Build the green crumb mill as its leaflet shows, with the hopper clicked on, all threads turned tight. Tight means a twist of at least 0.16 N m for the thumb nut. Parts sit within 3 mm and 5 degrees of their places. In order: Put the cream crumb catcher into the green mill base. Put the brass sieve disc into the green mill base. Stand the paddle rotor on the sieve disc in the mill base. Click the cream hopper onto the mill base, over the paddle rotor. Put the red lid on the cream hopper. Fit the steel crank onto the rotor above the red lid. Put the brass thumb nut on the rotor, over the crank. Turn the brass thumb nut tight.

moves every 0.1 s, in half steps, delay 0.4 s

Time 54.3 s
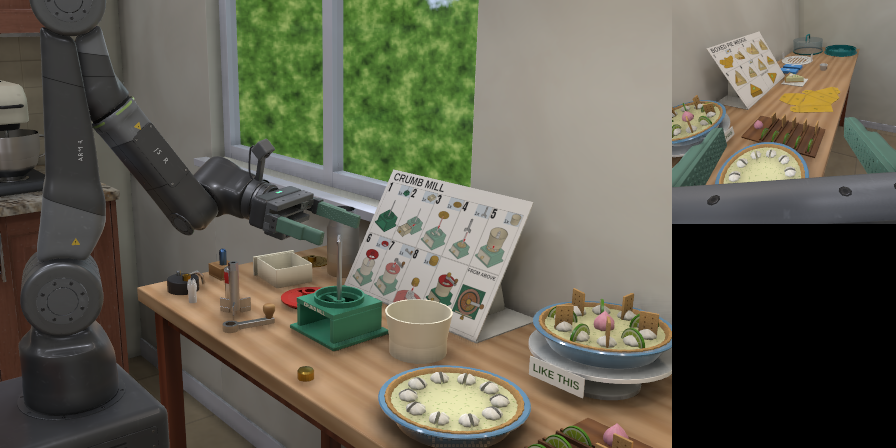C515 R499580543586520453452497412110e402495546

hold
B500502500
B500507500
B500514500
B501521501
B501528501
B501535501
B501541501
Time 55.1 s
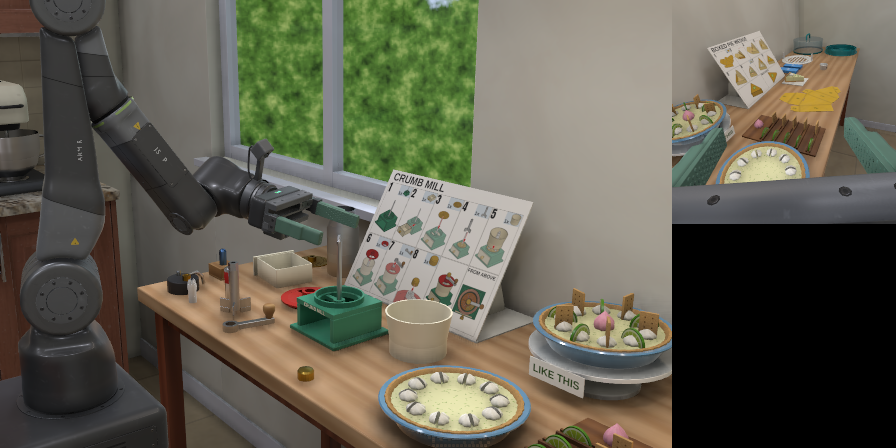C515 R499580543586520453452497412110e401495547

B501546501
B501551501
B501556502
B501560502
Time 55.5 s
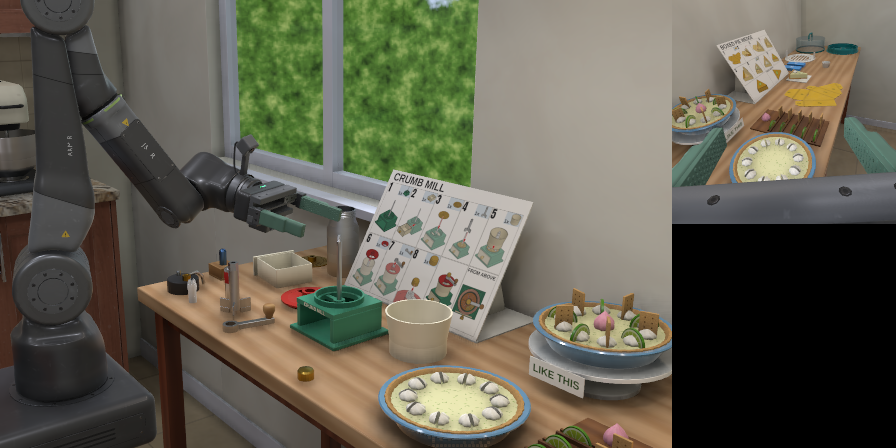C515 R491580555586520453453497412110e394495557

B501563502
B501566502
B501569502
B502570502
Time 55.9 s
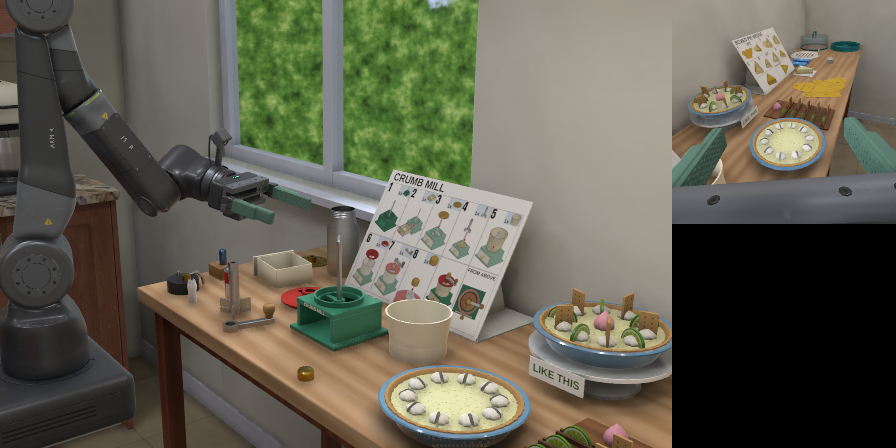C515 R477580575586520453453497412110e382495575

B502571502
B502571502
B501570502
B501569502
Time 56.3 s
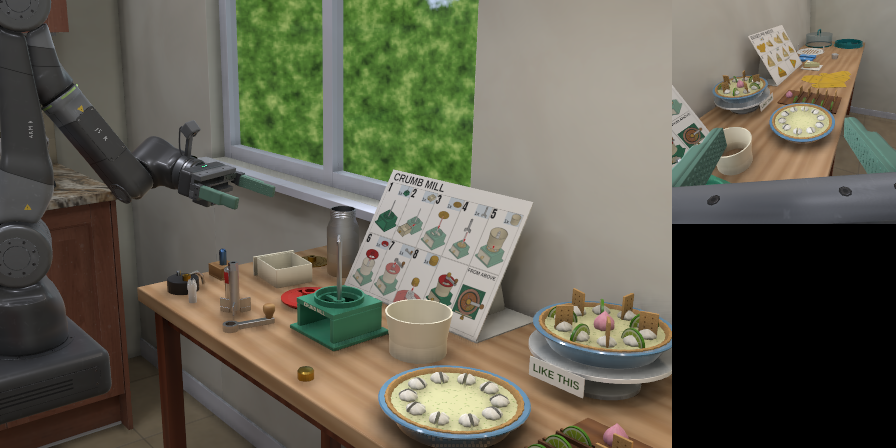C515 R460580600586520454454497412110e365495599

B501567502
B502564502
B502560501
B501557501
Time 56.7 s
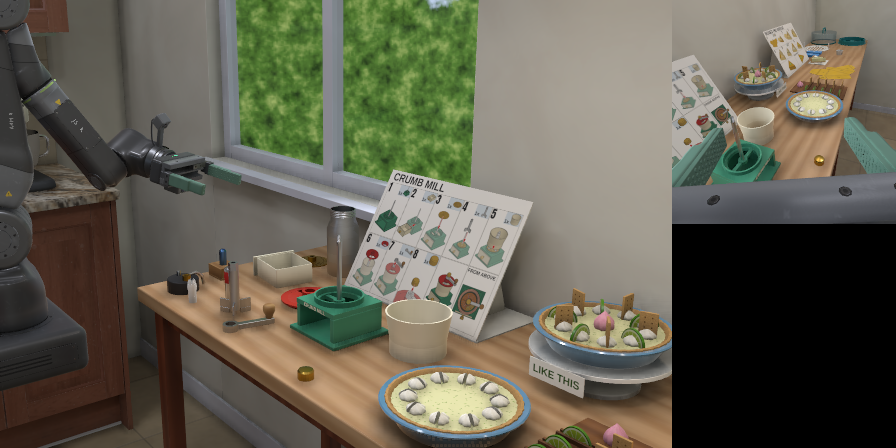C515 R441580627587520454454497411110e346495625

R500500498 B501552502
B501547502
B501542501
B501536501
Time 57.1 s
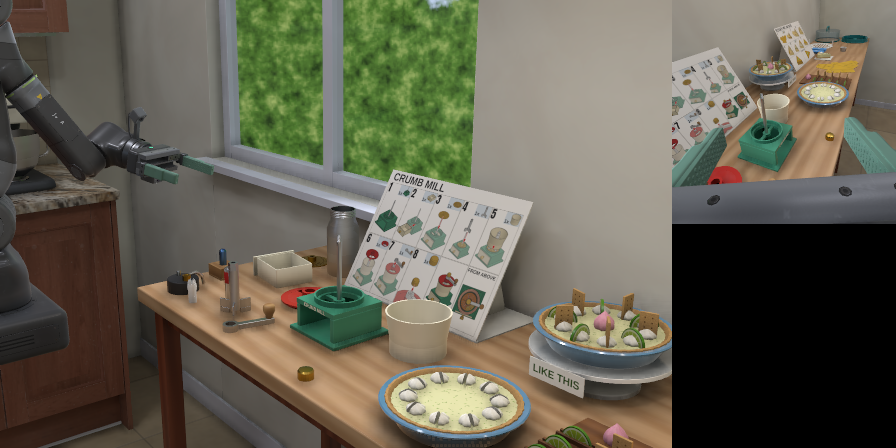C515 R425580650587520455454497411110e330495648

B501529501
B500523500
B500516500
B500509500
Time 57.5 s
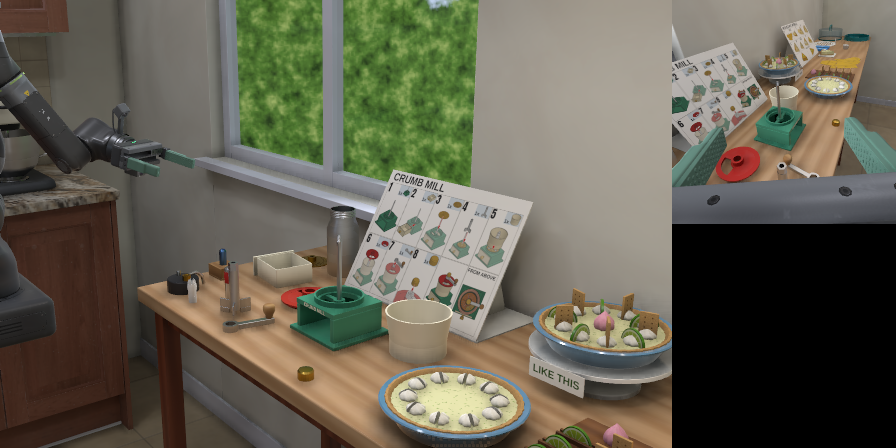C515 R413580667587520455455497411110e317495665

hold
hold
hold
hold
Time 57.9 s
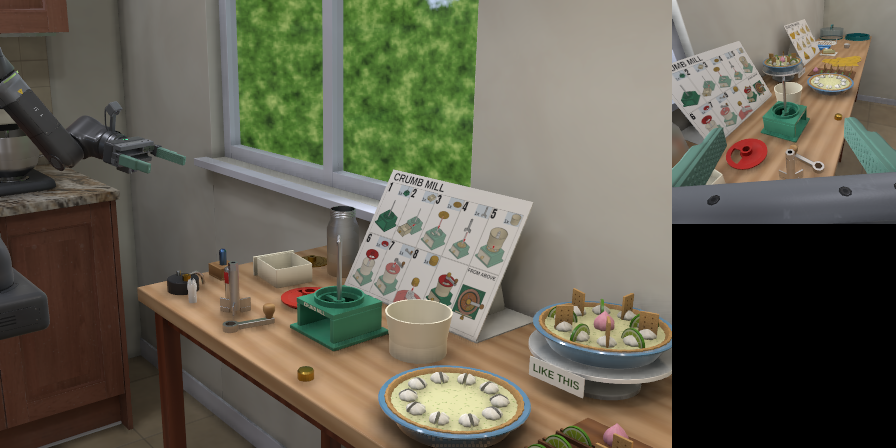C515 R407580674587520455455497411110e310495674

hold
R503506507502502500500
R510514514502504502493
R522524528503508505500
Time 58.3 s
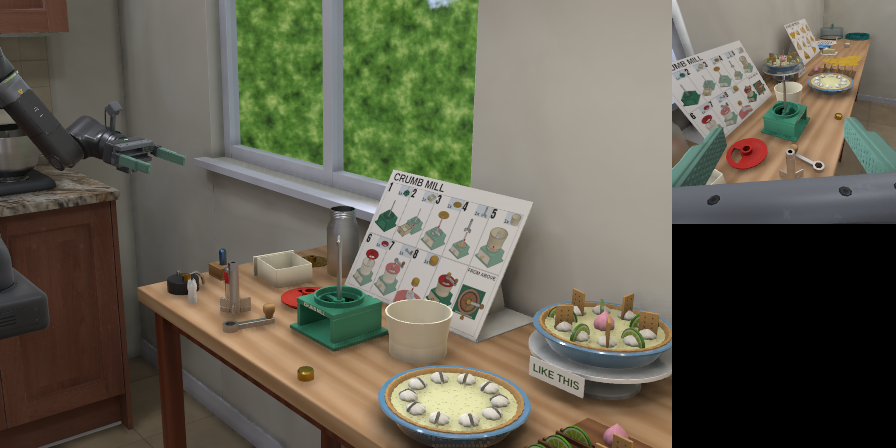C515 R407580674587520455455497411110e310495675

R532536540507512505485
R542548554509514508500
R548556563509516510477
R551562569511518510500
R551564569511520510491
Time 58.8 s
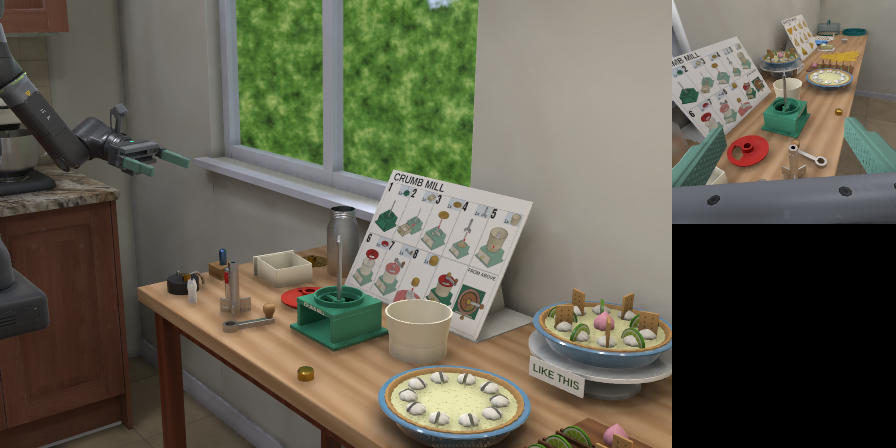C515 R410583677585522453452498412110e316496678

R549562569511520510500
R550560567512518510492
R550560567512518510500
R549562569511518510492
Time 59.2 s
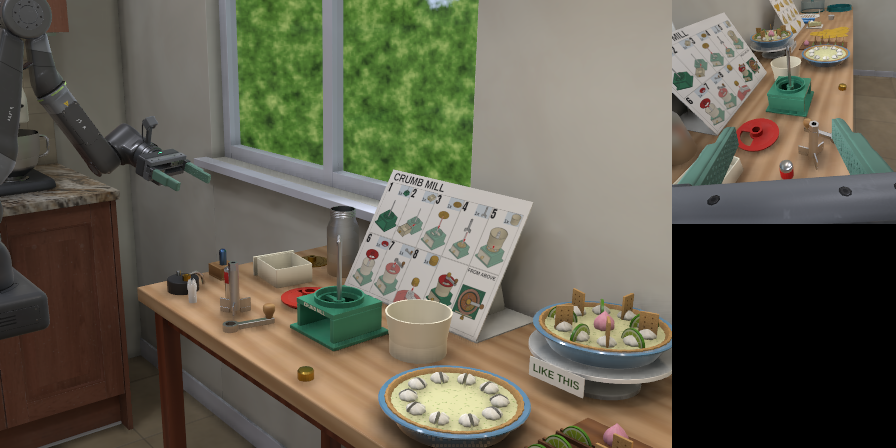C515 R420595691577531444441500419087e334502693

R549562569511518510500
R549560569512518510492
R550560567512518510500
R550560567511518510496
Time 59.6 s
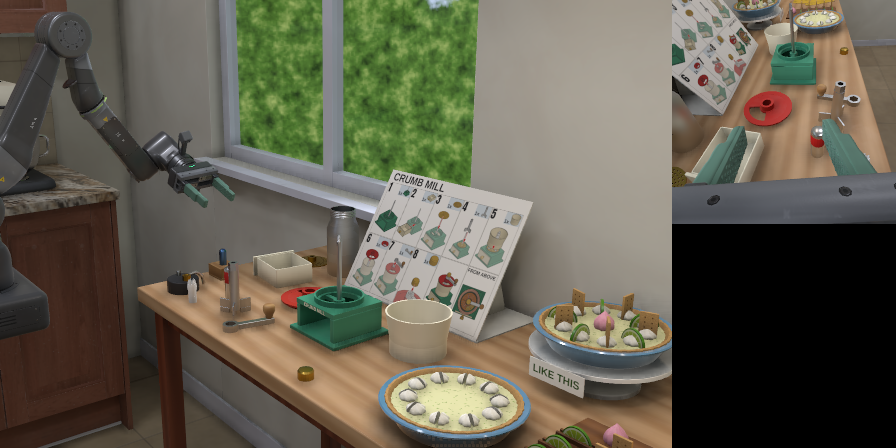C515 R432609706565542437430502429070e348514710

R546558562509518508500
R542556552509516506500
R534556528507510505500
R527552507506506503500
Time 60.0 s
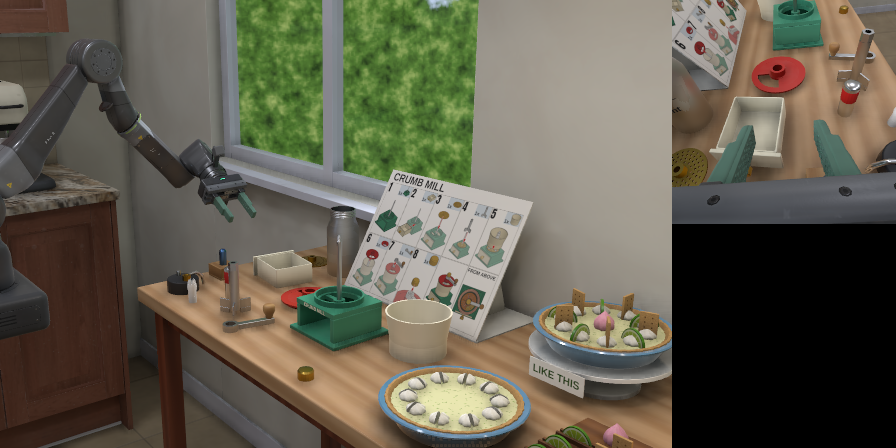C515 R442621720553551433421501439054e360530724

R517538495
R508524491
R501510494
hold
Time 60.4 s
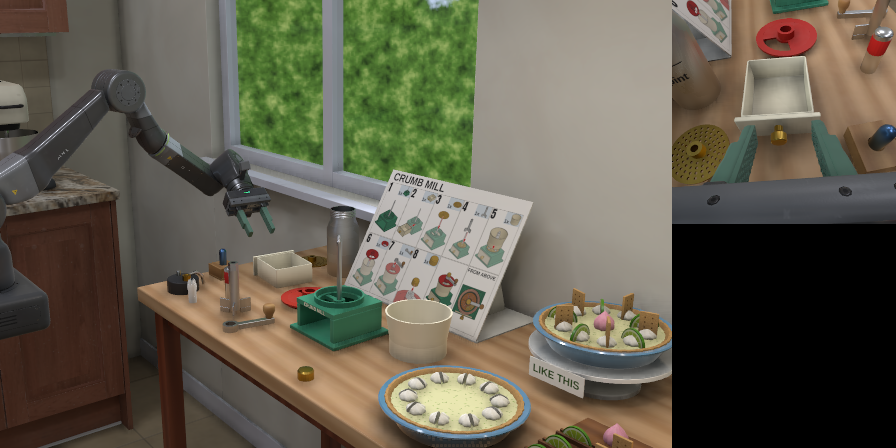C515 R453636733540559430413500450050e369547732

hold
hold
hold
hold
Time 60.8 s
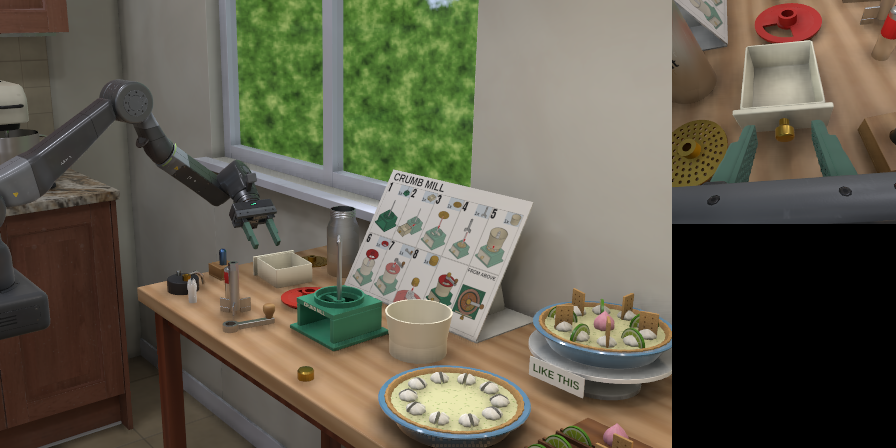C515 R456643732539560430413500451050e372552733

R498496498
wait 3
R499504496
R501510494500500500495
R504518490
R506526487500500500491
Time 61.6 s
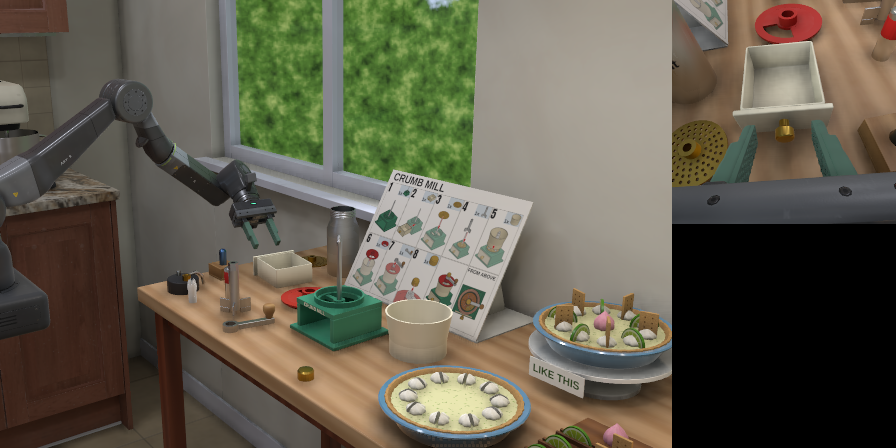C515 R456642731539560430413500451050e372552733

R507530483
R507528485
R504520488
R503514494
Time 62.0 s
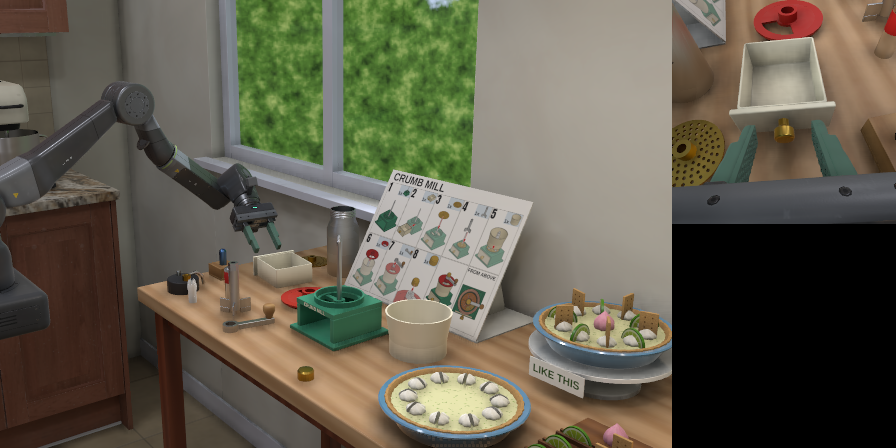C515 R456646730539560430413500451049e373553733

R501506496
hold
hold
R498498500500500500460
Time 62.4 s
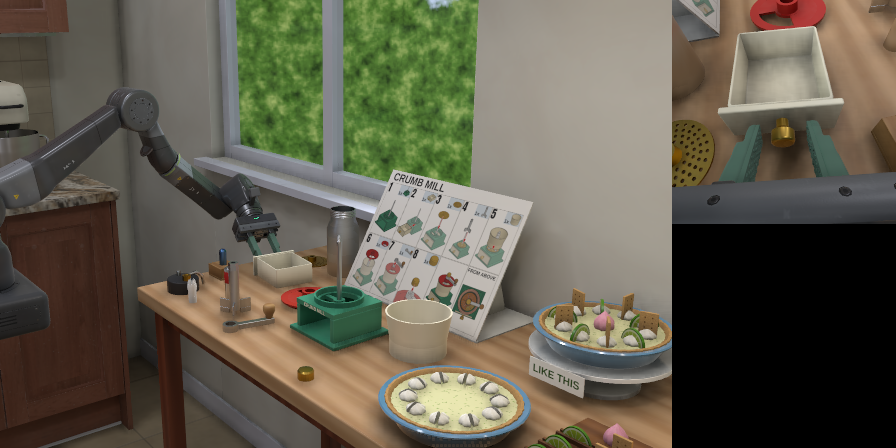C515 R458651727539560430413500451041e376557732

hold
hold
hold
hold
hold
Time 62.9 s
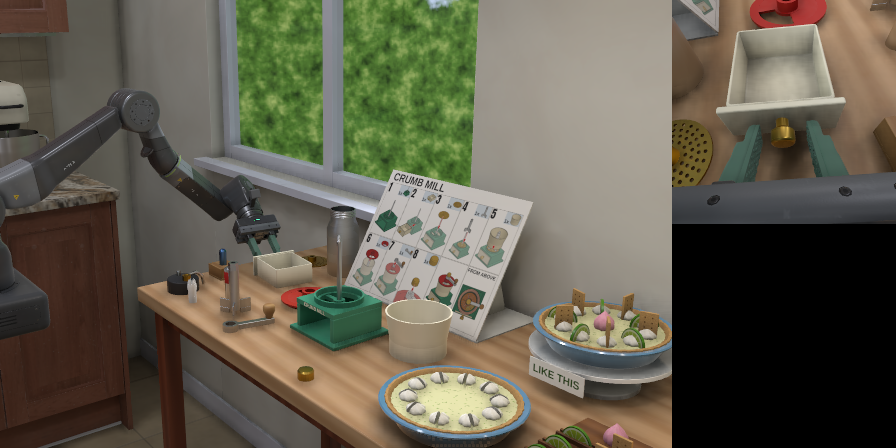C515 R458652727539560430413500451041e376557732

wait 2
R498488500
R498474498
R499454494505504495500
R502440490512510490500
R503436482519518481500
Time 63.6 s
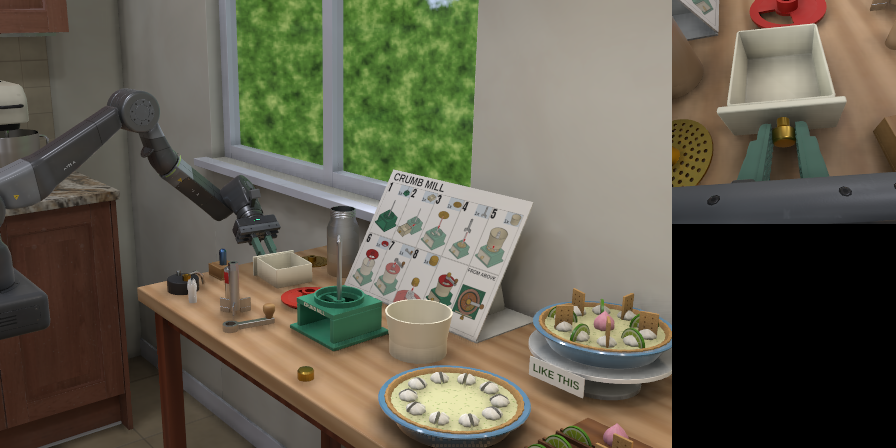C515 R458652727539560430413500451020e376557732

R504446474527526474500
R507458471529528472500
R507466473529528470500
R505472472531528471500
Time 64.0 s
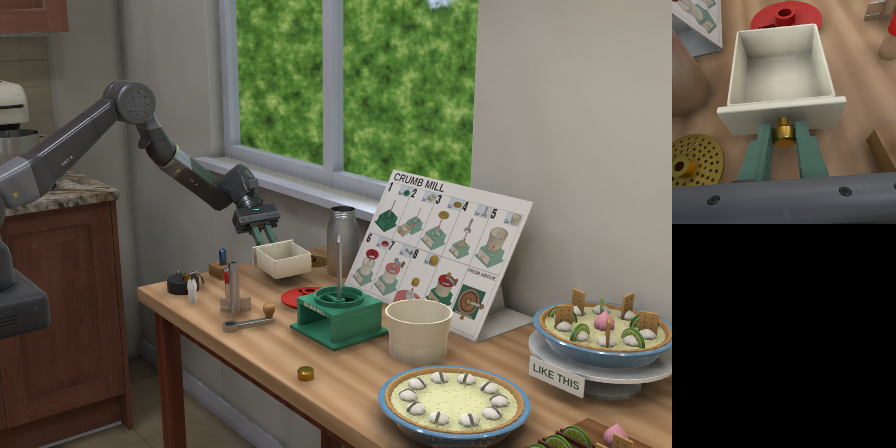C515 R458643726539562432411505454020e374550730

R507474473531528471500
R507474471531528471500
R507474471531528471500
R507472473531528471500
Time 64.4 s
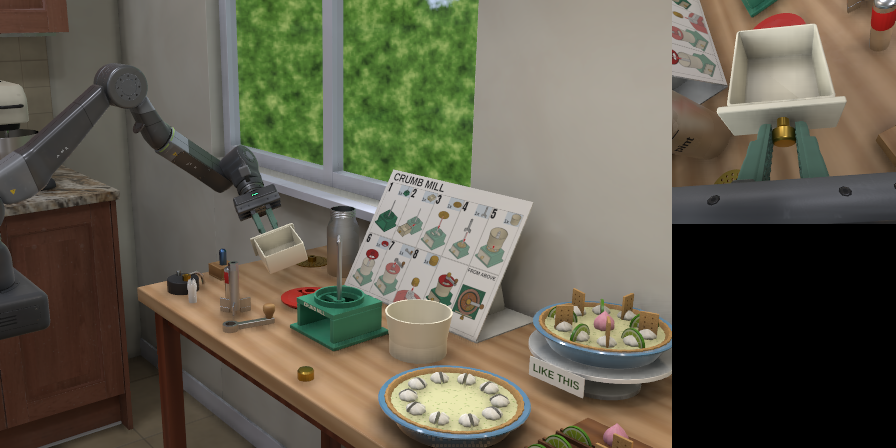C515 R460634720539568438408532477020e372540722

R507472473531528471500
R507472473531528473500
R507472471531530473500
R507472473531530473500
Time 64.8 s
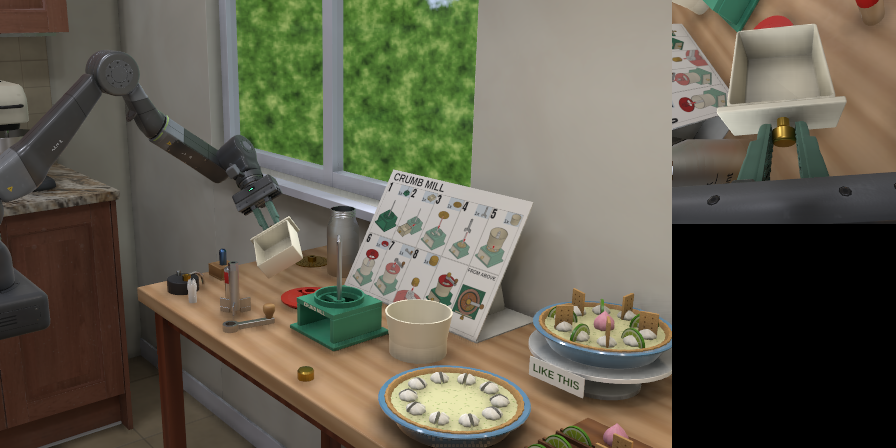C515 R462628714542573446416554507020e369533715

R507472473533530475500
R505472470532530477500
R505472470532532477500
R507472473534532479500
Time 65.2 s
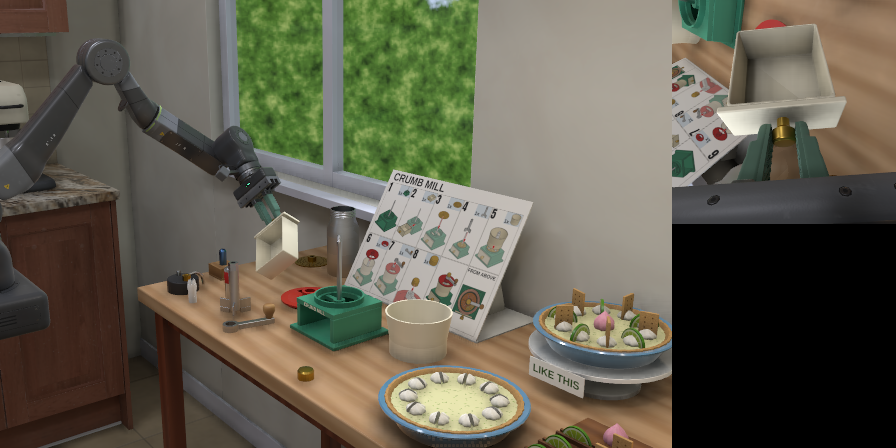C515 R463623709547575453432564535020e366526708

R507472473534532479500
R507472471534532479500
R505472470536532482500
R505470472535532484500
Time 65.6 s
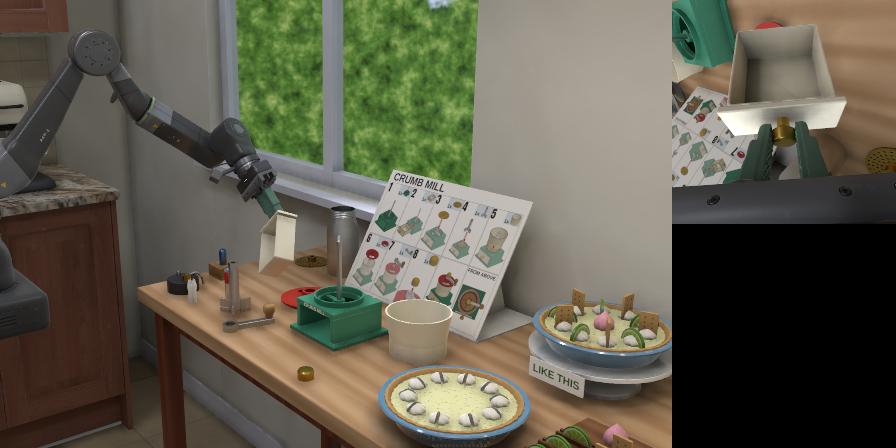C515 R465617702552577461460561568020e363521701

R505470472535532484500
R507472473537532484500
R507472473537532486500
R506472475536530488500
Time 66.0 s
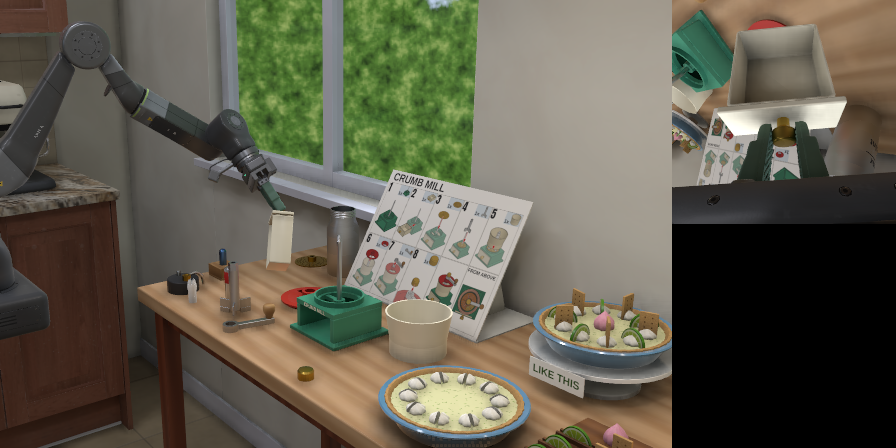C515 R467611696555578469487544589020e360516695

R505470472538530488500
R505472472538532488500
R505474472538532488500
R502478474538532490500
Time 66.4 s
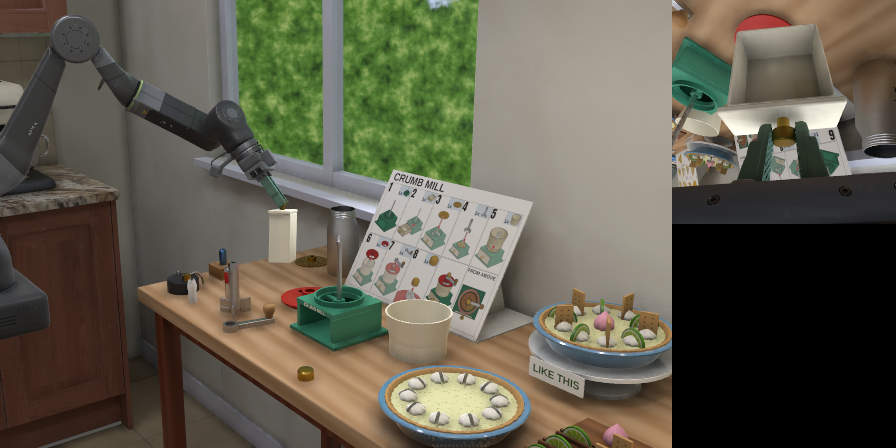C515 R469605690557579478515517597020e358513690

R503480472540532492500
R501484472540530492500
R501486470540532492500
R499490469539532494500
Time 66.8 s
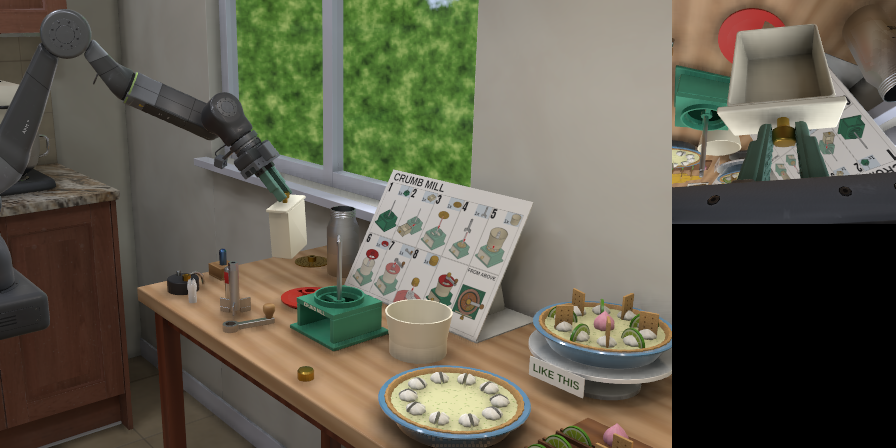C515 R471600684560579487538486591020e355510685

R497494469539532496500
R495498469539532498500
R495502469539532498500
R495506469539532498500
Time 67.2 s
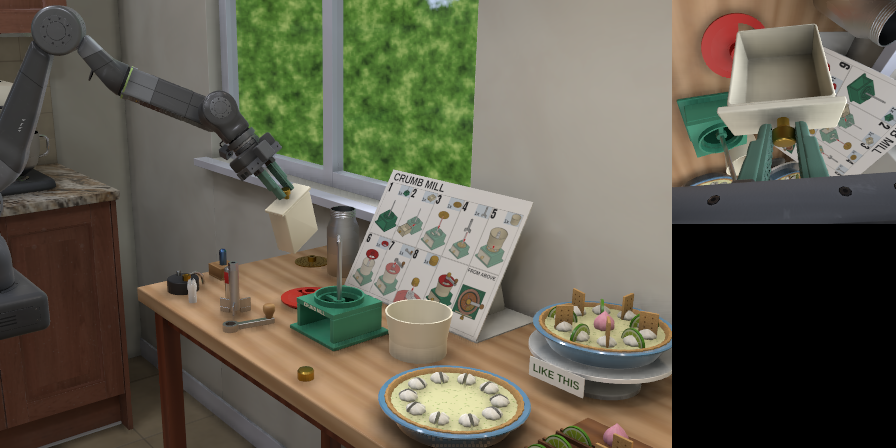C515 R472597678563578495554461574020e353509680

R493508468540530501500
R489512468540530503500
R489518468540530505500
R487524467542530505500
